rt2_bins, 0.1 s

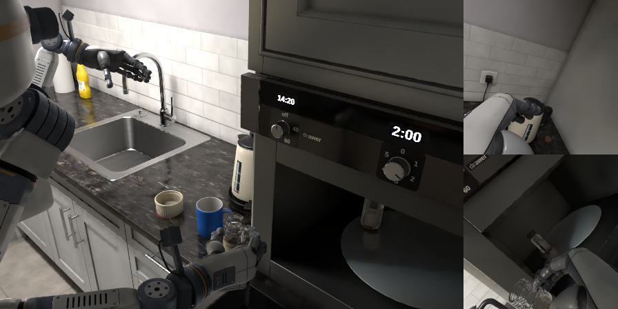R 306 -361 1196, 78 60 -16, 61 -79 0, 36, tips 15 15 125, 24 65 125, 7 67 125, -10 43 56, -22 41 51. L 438 147 1363, -1 -85 -53, -100 4 -4, 96, tips 15 12 123, 21 -106 124, 4 -106 125, -13 -107 122, -28 -104 102. Camera -150 -767 1682, 65 60 -46, 68 -73 0

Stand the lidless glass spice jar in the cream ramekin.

0 129 146 129 128 128 134 199 128 128 128 128 128 128 128 128 128 128 128 128 128 128 128 128 128 128 128 128 128 0 128 128 128 128 128 128 128 128 128 128 128 128 128 128 128
